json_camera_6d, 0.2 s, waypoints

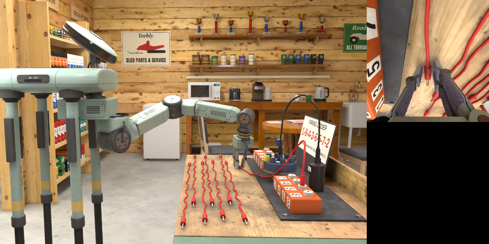R 272 205 1700, -7 93 37, -96 3 -26, 24. Base. Camera 432, 0 -99 -12
{"arm": {"position": [0.272, 0.205, 1.700], "rotation": [0.257, 0.371, -0.893, -0.964, 0.031, -0.265], "gripper": 0.024}, "base": [0.000, 0.000, 0.000]}

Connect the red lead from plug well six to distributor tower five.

{"arm": {"position": [0.272, 0.205, 1.700], "rotation": [0.257, 0.370, -0.893, -0.964, 0.031, -0.264], "gripper": 0.000}, "base": [0.000, 0.000, 0.000]}
